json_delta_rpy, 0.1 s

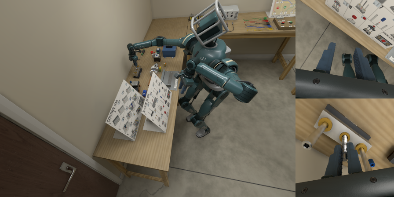R 535 -491 950, 0 0 -100, -27 96 0, 11. L 381 217 1160, 30 -6 -95, -19 -98 0, 35. Base. Camera 717 807 1912, -11 -64 -76, -92 35 -16

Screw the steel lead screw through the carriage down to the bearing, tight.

{"right": {"grip": 0.23}}
